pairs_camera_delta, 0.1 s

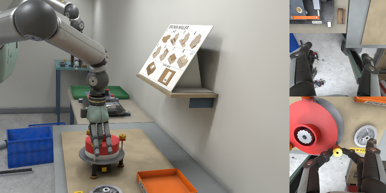R -178 168 1032, -7 97 23, 48 24 -85, 20, tips 0 -21 144, 23 84 143, 0 17 146, -23 84 143. L -394 -170 1634, -8 97 23, 24 24 -94, 126, tips 0 76 145, 23 -74 147, 0 -74 147, -23 -74 147. Base. Camera 572, 8 -97 -23

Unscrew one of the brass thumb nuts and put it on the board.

R: position x=-3 y=-1 z=-1 rotation rx=+2.1 ry=-26.2 rz=-6.3 grip=-14 thumb thumb_x=+0 thumb_y=+15 thumb_z=-5 index index_x=+0 index_y=+5 index_z=-3 middle middle_x=+0 middle_y=-22 middle_z=-10 ring ring_x=+0 ring_y=+5 ring_z=-3 | L: position x=-1 y=+0 z=+0 rotation rx=+0.0 ry=+0.0 rz=-0.1 | base forward=+0 left=+0 turn_left=+0.0
